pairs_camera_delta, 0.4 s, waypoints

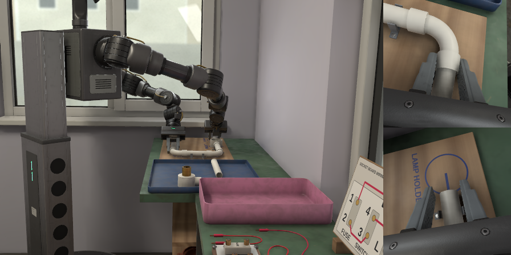R 116 50 2106, -4 58 82, 100 2 3, 35. L -83 102 1820, 2 79 -62, -100 -1 -5, 29. Base. Camera 437, 2 -99 -17

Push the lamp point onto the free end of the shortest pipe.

R: position x=+1 y=-47 z=-44 rotation rx=+0.1 ry=-0.4 rz=-0.1 | L: position x=+0 y=+0 z=-1 rotation rx=-0.1 ry=+0.2 rz=-0.1 grip=-29
